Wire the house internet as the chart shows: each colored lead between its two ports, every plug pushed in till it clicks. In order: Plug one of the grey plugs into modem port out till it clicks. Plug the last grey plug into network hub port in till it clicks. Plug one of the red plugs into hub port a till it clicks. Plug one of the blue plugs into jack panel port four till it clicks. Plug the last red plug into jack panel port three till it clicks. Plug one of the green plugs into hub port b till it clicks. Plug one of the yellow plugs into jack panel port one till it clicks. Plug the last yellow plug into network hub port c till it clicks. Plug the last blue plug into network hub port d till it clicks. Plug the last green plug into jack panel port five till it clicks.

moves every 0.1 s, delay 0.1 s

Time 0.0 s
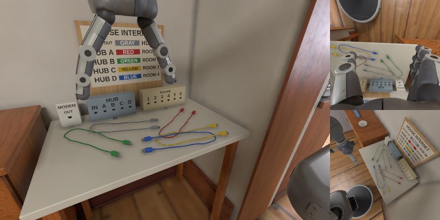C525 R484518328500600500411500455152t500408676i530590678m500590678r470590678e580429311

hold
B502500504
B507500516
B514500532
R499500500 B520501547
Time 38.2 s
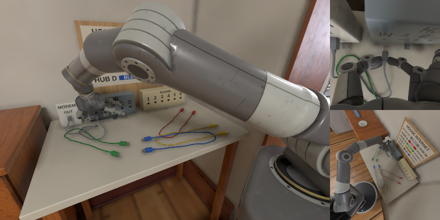C525 R417588419486587548590491542011t500482657i530626655m500516660r470626655e496503320

R495499508497498504500
R497500508
R497500506
R497500506
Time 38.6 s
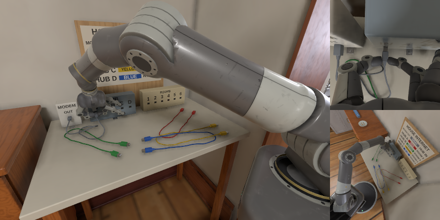C525 R415588423481587545590497544011t500482657i530626655m500516660r470626655e497501326

R497500506
R497500506
R498500505
hold
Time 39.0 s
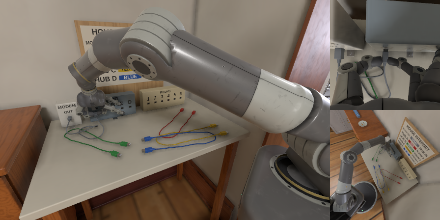C525 R413588424481587545590497544011t500482657i530627655m500516659r470626655e496503328

Ri500499501
hold
Ri500498502
hold
Rt500503499i500499501m500493497
R500500503t500501499m500497499
R500500502t500499500i500500499m500501500
Rt500498500m500502500
R501500501t500497500m500503500
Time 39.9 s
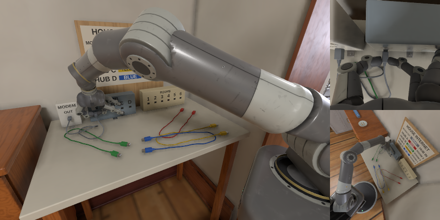C525 R413587424481587545590497544013t500481657i530626655m500517660r470626655e496503328

R504501498500500500500t500497500i500502499m500503500
R506501493501502500500t500497500i500503498
R507501491501503500500i500499501m500502500
R506502491501502500500t500499501i500497503r500499501
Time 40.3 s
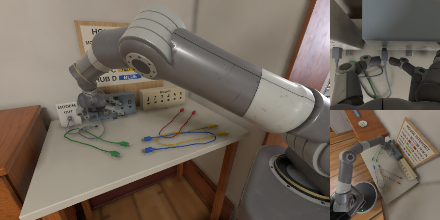C525 R415588423482587546591497542019t500478657i530629653m500520660r470626655e496502325

R504502495t500499501i500497503
hold
R501500500500501500500r500499501
Ri500499501
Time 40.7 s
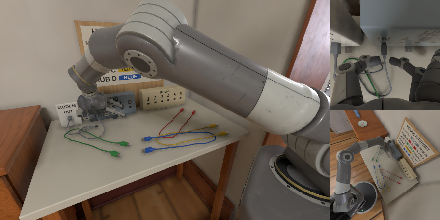C525 R417588421482586547591497540021t500476657i530626656m500521660r470625656e497501322

hold
Rt500504500m500496500
Rt500505500
Rm500495500
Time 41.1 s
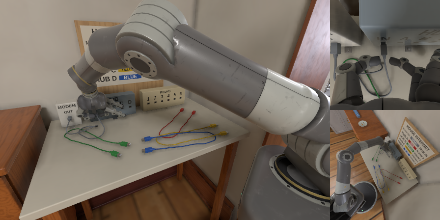C525 R417588421483586547592497540018t500478657i530625657m500519660r470625657e497501322

Rt500504500m500495500
Rm500495500
Rt500503500m500495500
Rt500504500m500495500
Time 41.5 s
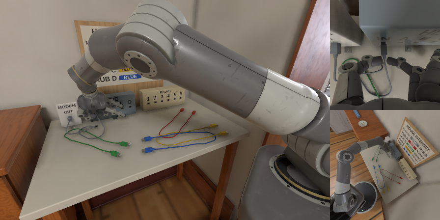C525 R417588421483586547592497540008t500482658i530625657m500513660r470625657e497501322

Rt500504500m500495500
Rt500504500m500495500
Rt500499500m500495500
Rt500503498i500499501m500494497r500499501
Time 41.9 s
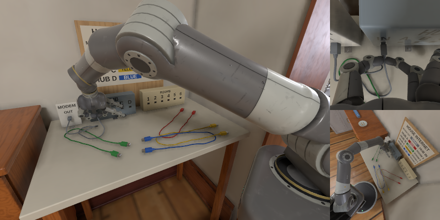C525 R417588421483586547592497540002t500485659i530625657m500510661r470625657e497501322

Rt500510494i500496503m500485490r500496503
Rt500516490i500493506m500478484r500493506
Rt500517489i500493506m500475482r500493506
Rt500517489i500492506m500475481r500492506
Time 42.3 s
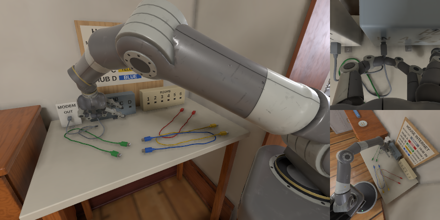C525 R417589421483586547592497540000t500486658i530619662m500507659r470619662e497501322

Rt500515491i500492506m500478485r500492506
Rt500513492i500493505m500481487r500493505
Rt500511494i500494504m500484490r500494504
Rt500509495i500497502m500487493r500497502
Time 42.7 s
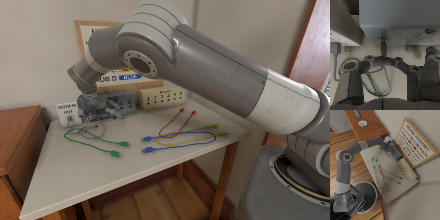C525 R417588421483586547592497540000t500486658i530611668m500507659r470611668e497501322

R498499503t500507497i500499500m500491495r500500499
R497500506t500504498i500502499m500494497r500502498
R497500510i500504497m500495498r500504497
R497500513i500505497m500494497r500505497
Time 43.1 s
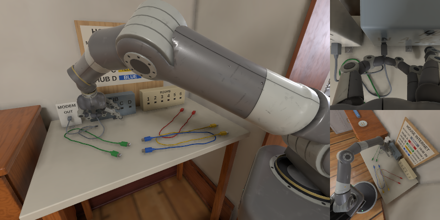C525 R416589421483587547592497540000t500486658i530611668m500508660r470610668e496502323

R498500515
R499500516t500506497i500502498m500492496
R499498518i500504497m500491496
R500498521
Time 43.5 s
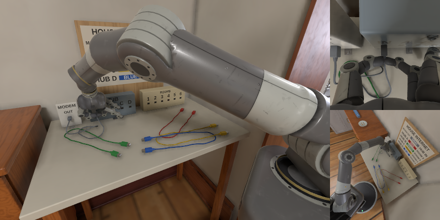C525 R415589423482587546591497540000t500486657i530613667m500509659r470614666e496503325

R500498521t500507497m500489496r500499501
R500498521
R501498521t500508497i500500499m500488495
hold
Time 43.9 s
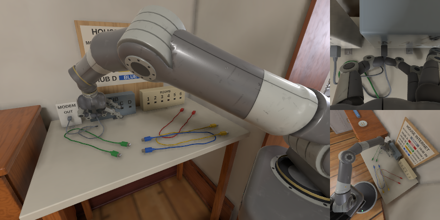C525 R415589423482587546591497541000t500486657i530618663m500509658r470614666e496503325

R500498520i500499500m500487495r500501499
R500497514501500500500t500503498i500502498m500494497r500503497
R499496506t500494500i500505496m500507500r500508494
R500496502500500500500t500487502i500507495m500516502r500510492
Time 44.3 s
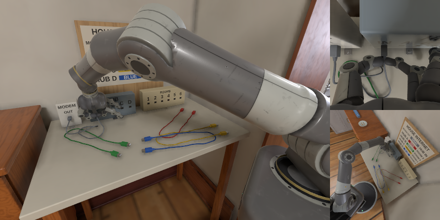C525 R416589423482586547591497542000t500485657i530617662m500508658r470615665e496502325

R502494498t500487503i500506495m500518502r500508493
R503490495t500487503m500512501
R503487490t500490502m500505500r500503497
R508485487498496499500t500497499m500501500r500505496
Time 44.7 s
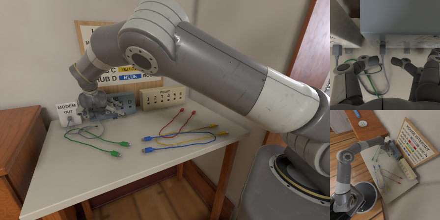C525 R417586422481586547591497541031t500472659i530621661m500526660r470621660e497500323

R515483488497491498500t500501499i500503497
R530483491495485496500i500503497r500502498
R543485494493480494500t500502500i500503497
R550488496492477493500i500503497
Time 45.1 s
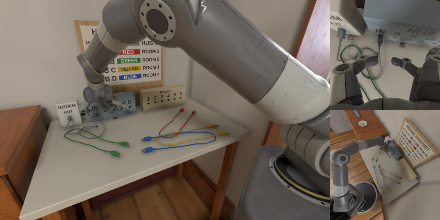C525 R429578416477590537579495561032t500471658i530618663m500526660r470625657e509481324

R552492499492475492500i500503497
R551496501492474491500
R550498502493473490500i500505496
R549499504494472489500
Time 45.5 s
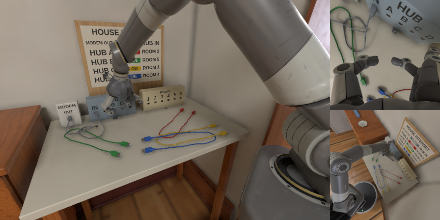C525 R452576416478596519549494587031t500472658i530616664m500526660r470625657e525468335

R548500506495472488500i500506495
R547501508497473488500i500505496
R546502509498472488500i500505496
R545502510499472488500
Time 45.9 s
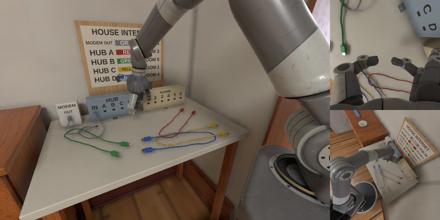C525 R473576418490599508506493600031t500472658i530623659m500526660r470625657e533465342

R544503512501472488500
R542503513503472488500
R541503515504472488500i500502498
R540504517505472488500
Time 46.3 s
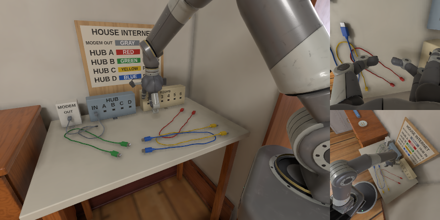C525 R492578424503599510462492592031t500472658i530623659m500526660r470625657e538463345

R539503520506472489500
R538503522507472490500
R537503524508472491500i500503497
R535504528509472493500
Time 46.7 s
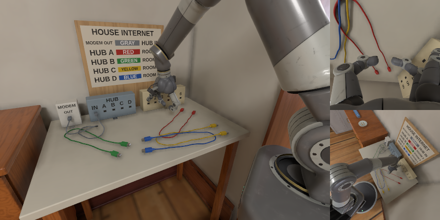C525 R509579435510596524425492566031t500472658i530623659m500526660r470625657e544460345

R534504531510473494500
R533505536510473495500
R529506540510474496500
R524509542510478497500
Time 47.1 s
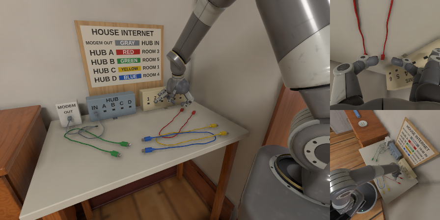C525 R523581451504591541404491528031t500472658i530622659m500526660r470625657e551459350

R519511541509481499500
R512514531506486500500
R506515519504491500500
R501510508503495500500
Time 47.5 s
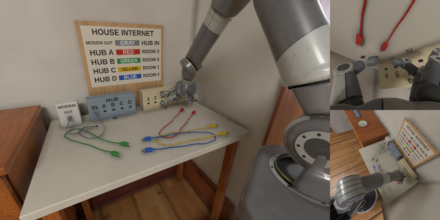C525 R528587465495587549400492505031t500472658i530622659m500526660r470625657e555462360

hold
R501500500
hold
hold
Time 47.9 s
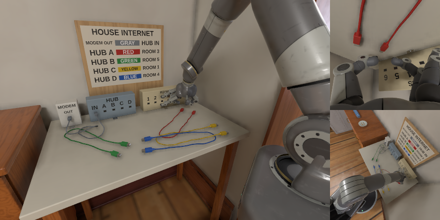C525 R528588466494586550400492503031t500472658i530622659m500526660r470625657e555463361

hold
R498507499500498500500
R496514499500495500500
R496517499500495501500
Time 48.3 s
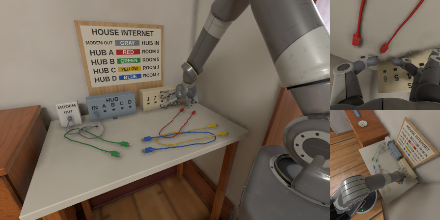C525 R528591465493586550400492500031t500472658i530622659m500526660r470625657e556464362

R497517499500496501500
R499516499
R499513499
R500509500
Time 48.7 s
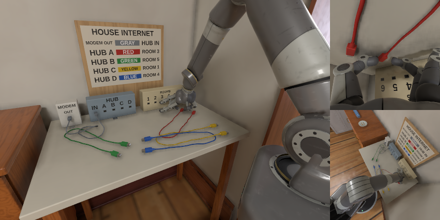C525 R527598465490586550400491496031t500472658i530622659m500526660r470625657e555466366

R500505500
hold
Ri500502498
Rt500499502
Ri500503498
Rt500502502i500503497m500496500
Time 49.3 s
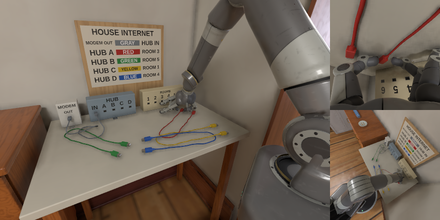C525 R527598465490586550400491496030t500473657i530622659m500526660r470625657e554467366

Rt500511501i500502498m500488500
hold
Rt500509501m500495500
R499504500t500498500i500499501m500497498r500499501
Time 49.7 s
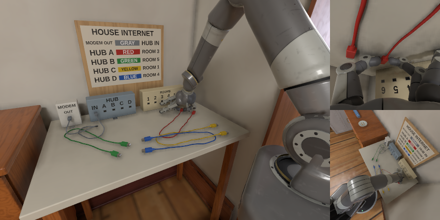C525 R527598465491586550400491496014t500480657i530625657m500517660r470625657e554467366

Rt500503496i500494505m500486491r500494505
Rt500509493i500493506m500476484r500493506
Rt500512493i500493506m500476485r500492506
Rt500516492i500492506m500476486r500492506
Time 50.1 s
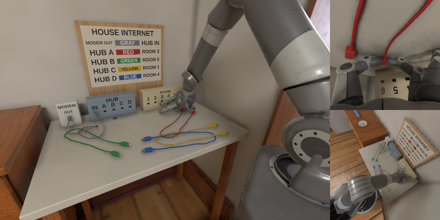C525 R527599465490586550401491496010t500480655i530622659m500513657r470619662e555467367

Rr500492506
Rt500517492i500492506m500475486r500492505
Ri500492506r500492505
Rt500516492m500476485r500492505
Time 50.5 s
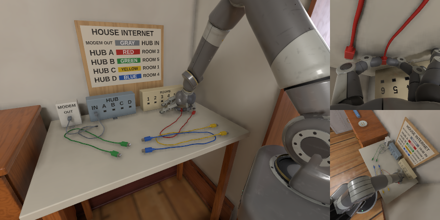C525 R527599465489586550401490496010t500480656i530620661m500513658r470610668e555467367

R500503500t500514493i500492506m500478487r500492505
R501499500t500513493m500479488r500492504
R501495500m500480488
R501490500t500512494i500492506m500481489r500496502
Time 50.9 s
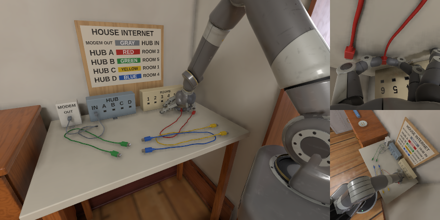C525 R527598465489586550401490496010t500480656i530617663m500513659r470599674e556466366

R500485500i500492505r500496501
R497481497500499499500t500509496i500492505m500486493r500496502
R494478491500498500500t500506497i500492505m500492496r500495502
R485476481500496500500t500505498i500492505m500493498r500498501
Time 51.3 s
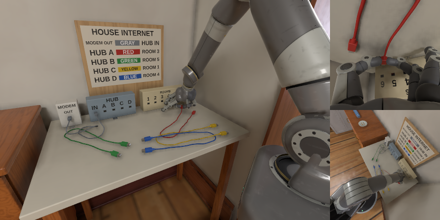C525 R526592464490586550401491496010t500480657i530608669m500513659r470595676e557464363

R476475472500494500500i500492504m500493497
R466477467500493501500t500506497i500494503m500491496r500501499
R460481466499492501500i500495502
R455484468499492500500t500507496i500496502m500489494r500502499
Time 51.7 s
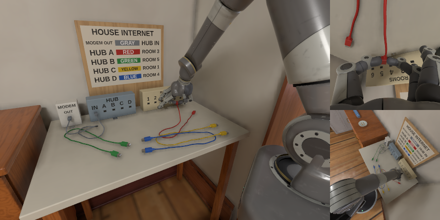C525 R514580451484586549402489486011t500480657i530598675m500514660r470593677e560456350

R451488470499492501500t500506497i500496501m500492495r500501500
R448491472500492501500t500505498i500498501m500493497
R448494475500492501500m500493497
R447496478499492501500m500492496
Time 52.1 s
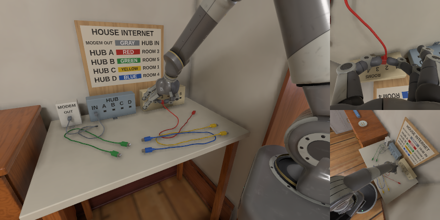C525 R495576439478586546404489475011t500480657i530594676m500514660r470594676e557455345

R446498481499493501500t500507497m500490496
R444501482500493501500
R444504483500492501500
R444506484500492502500
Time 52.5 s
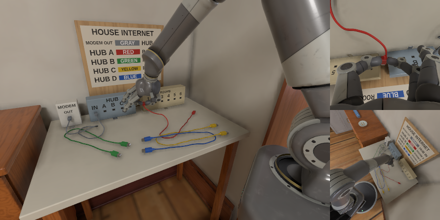C525 R471575430472586543407488465011t500480657i530594677m500514660r470594677e548458345

R445508486500493502500t500507497m500489495
R445511486500493501500t500508496m500487494
R446514488500493501500t500509495m500486492
R454516492500494502500t500510495m500485492
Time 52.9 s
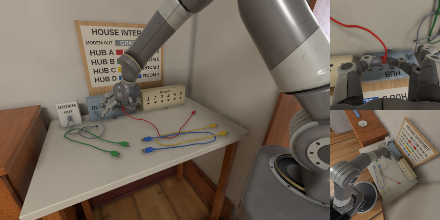C525 R443579422466586539413487453010t500480657i530594677m500514660r470594677e533468349

R464517495499495502500t500511494m500484491
R476515500500496501500
R486513504
R494507504500499501500t500509495m500486493
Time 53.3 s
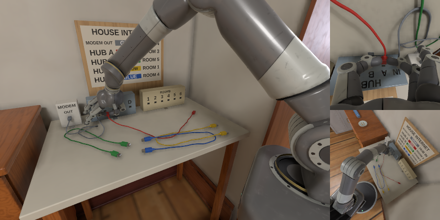C525 R429586420463586536416486448010t500481657i530594677m500514660r470594677e527475352

Rt500506497i500499500m500491496r500499500
Rt500505498m500493497
hold
R500500500i500501500r500501500
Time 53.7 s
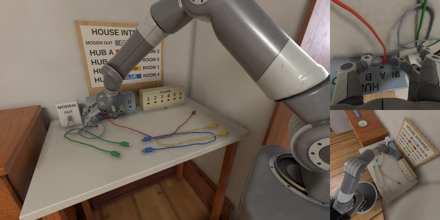C525 R427588421462586536416485447011t500480657i530593677m500514660r470593677e526476354

hold
Ri500509496r500509496
Ri500517490r500517490
Ri500517490r500517490
Ri500517489r500517489
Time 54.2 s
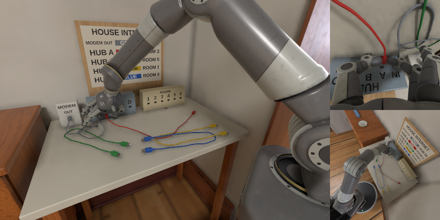C525 R427588421462585536416485447011t500480658i530605671m500514660r470605671e526476354

Ri500515489r500514490
Ri500512490r500511491
Ri500508493r500509493
Ri500505496
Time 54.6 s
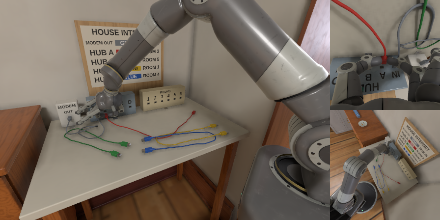C525 R427588421462585536416485447011t500480658i530623658m500514660r470622659e526476354

hold
hold
R499500504502499497500e494504496
R497500509504498494500e490507496
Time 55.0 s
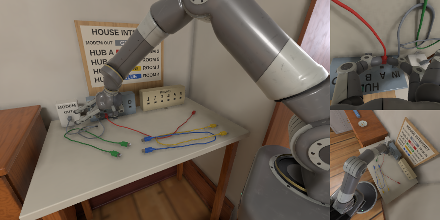C525 R427588421462585536416485447011t500480658i530627655m500514660r470626656e526476354

R495500510504497494500e489508498
R496498511504498495500e490508499
R497499508502499496500e494507501
R497500507
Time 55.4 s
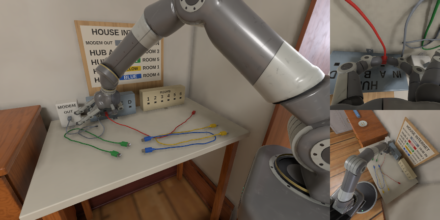C525 R426587426468586539417495444011t500480658i530627655m500514660r470626656e521480353

R497500507
R497500506
R496499506
R497499506
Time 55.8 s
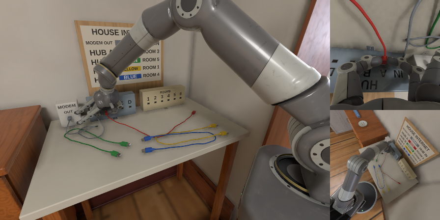C525 R425587429470587539417497444011t500480658i530627655m500514660r470626656e520482355

R498500505
hold
hold
hold
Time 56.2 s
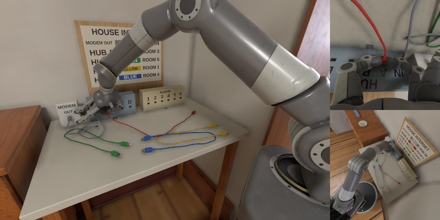C525 R424587430469587540417497444011t500480657i530627655m500514660r470626656e520483355

R500501502t500504499m500494498
R500501501t500501499m500498499
Rt500499500m500501500
R500500500t500498500m500502500
R501501497500501500500t500497500m500503500
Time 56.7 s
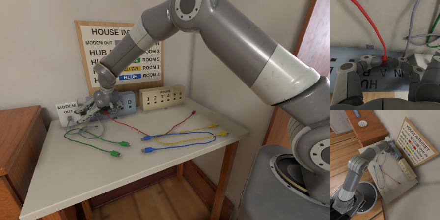C525 R424587430469587540417497444013t500479657i530627655m500516661r470626656e520483355

R503501492500503500500t500495500m500504500
R504502489500503500500t500495500i500499501m500505500r500499500
R504502490500503500500t500498500
R503502495t500501500i500499501
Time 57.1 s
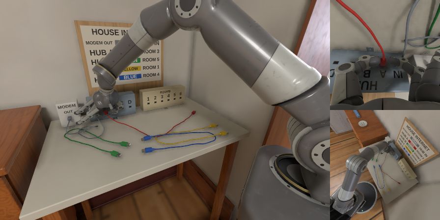C525 R425588426471586541415496447023t500475657i530626656m500521661r470623658e519481352

R501501499500501500500i500499501r500504496
Rr500505496
hold
Rt500504500m500495499
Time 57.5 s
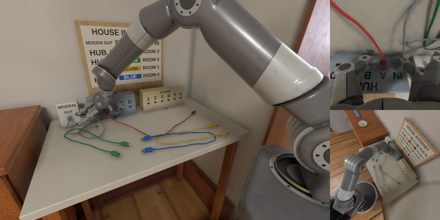C525 R426588426471586541415496448023t500476657i530625657m500522661r470621660e519481351

Rt500505500m500494499r500501499
hold
Rt500503500m500495500
Rt500503500m500495500
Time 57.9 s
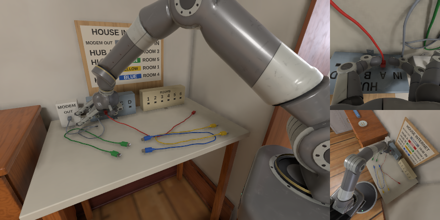C525 R426588426471586541415496448013t500480657i530625657m500516660r470624657e519481351

Rt500503500m500495500
Rt500504500m500495500
Rt500504500m500495500
Rt500504500m500495500
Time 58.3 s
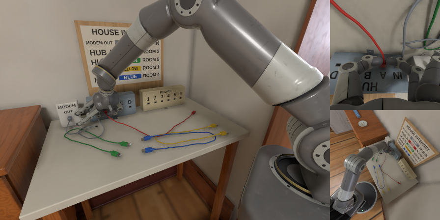C525 R426588426471586541415496448005t500483658i530625657m500511660r470624657e519481351

Rt500501500m500495500
Rt500502498m500495497
R500500500t500509495i500496503m500486491r500496503
Rt500515491i500493506m500478484r500493506
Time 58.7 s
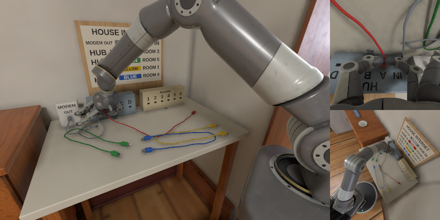C525 R426588426471586541415496448001t500484658i530625657m500508661r470624657e519481351

Rt500518489i500493506m500475481r500493506
Ri500492506m500475481r500492506
Rt500514491i500492506m500479485r500492506
Rt500511494i500492506m500483490r500492506
